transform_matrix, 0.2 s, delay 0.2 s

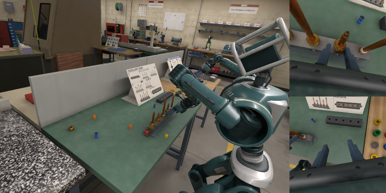R 400 -405 264, 58 21 -79, 35 -94 1, 50. L 435 -68 65, 70 -1 -71, -1 -100 0, 36. Base. Camera 120 833 586, 46 -78 -42, -83 -54 10
right matrix: 0.735 0.351 0.581 0.400 0.282 -0.936 0.208 -0.405 0.617 0.011 -0.787 0.264; gripper: 0.050
left matrix: 0.712 -0.014 0.702 0.435 -0.009 -1.000 -0.010 -0.068 0.702 0.001 -0.712 0.065; gripper: 0.036
base: 0.000 0.000 0.000

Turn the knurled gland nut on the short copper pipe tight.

right matrix: 0.735 0.351 0.581 0.400 0.283 -0.936 0.207 -0.404 0.617 0.012 -0.787 0.264
left matrix: 0.713 -0.010 0.702 0.471 -0.008 -1.000 -0.006 -0.078 0.702 -0.001 -0.713 0.066
base: 0.000 0.001 0.002
